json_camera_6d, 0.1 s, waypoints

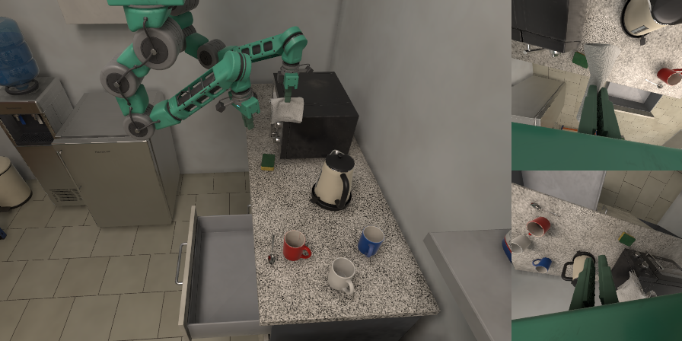R -21 -151 1083, 15 64 76, -58 -56 59, 9. L 126 -276 1236, -2 73 69, 7 69 -72, 4. Base. Camera 1953, 1 -73 -69
{"right": {"position": [-0.021, -0.151, 1.083], "rotation": [-0.802, 0.526, -0.283, -0.578, -0.564, 0.589], "gripper": 0.009}, "left": {"position": [0.126, -0.276, 1.236], "rotation": [0.998, -0.032, 0.061, 0.066, 0.687, -0.723], "gripper": 0.004}, "base": [0.000, 0.000, 0.000]}

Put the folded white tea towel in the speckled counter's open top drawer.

{"right": {"position": [-0.022, -0.151, 1.083], "rotation": [-0.802, 0.526, -0.283, -0.578, -0.564, 0.589], "gripper": 0.009}, "left": {"position": [0.126, -0.275, 1.235], "rotation": [0.998, -0.032, 0.061, 0.067, 0.687, -0.723], "gripper": 0.000}, "base": [-0.059, -0.076, 0.001]}
